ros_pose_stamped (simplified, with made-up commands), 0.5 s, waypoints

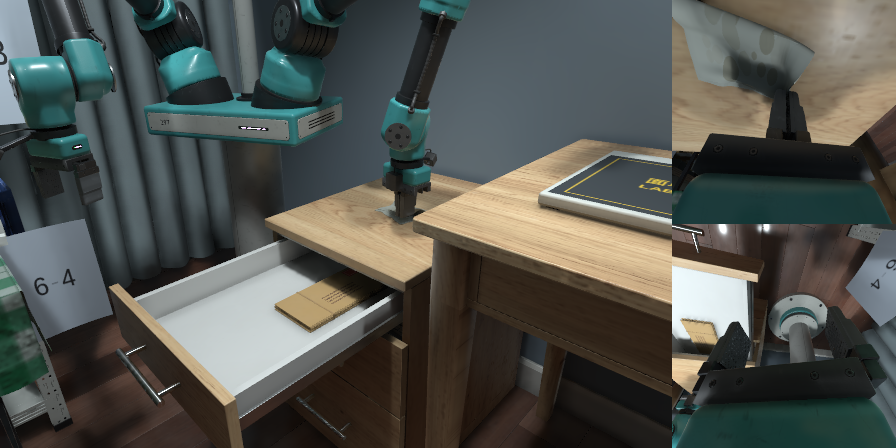R 585 20 751, 0 0 -100, 0 -100 0, 94. L 175 521 631, 0 0 -100, 45 89 0, 2. Camera 1087 784 1011, -83 -39 -40, -42 91 -3
right_pose: {position: {x: 0.5854, y: 0.0198, z: 0.7511}, orientation: {x: 1.000, y: 0.000, z: 0.000, w: 0.000}}
right_gripper: {position: 0.0940}
left_pose: {position: {x: 0.1751, y: 0.5209, z: 0.6314}, orientation: {x: 0.232, y: 0.973, z: -0.002, w: 0.003}}
left_gripper: {position: 0.0020}

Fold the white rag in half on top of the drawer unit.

right_pose: {position: {x: 0.5854, y: 0.0197, z: 0.7512}, orientation: {x: 1.000, y: 0.000, z: 0.000, w: 0.000}}
left_pose: {position: {x: 0.1830, y: 0.5179, z: 0.6314}, orientation: {x: 0.228, y: 0.974, z: -0.001, w: 0.003}}
left_gripper: {position: 0.0052}
